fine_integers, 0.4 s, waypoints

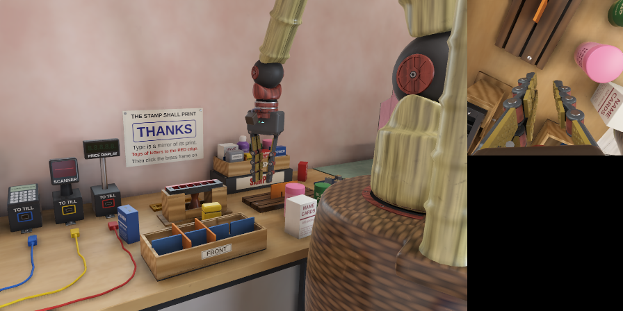R 465 -167 918, 1 1 -100, -98 -20 -1, 22. Camera -69 573 1179, 64 -74 -22, -75 -66 1
46475,-16747,91799,-24204,19804,-63,2199

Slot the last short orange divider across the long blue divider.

47389,-30798,90541,-18190,25480,-32,2200
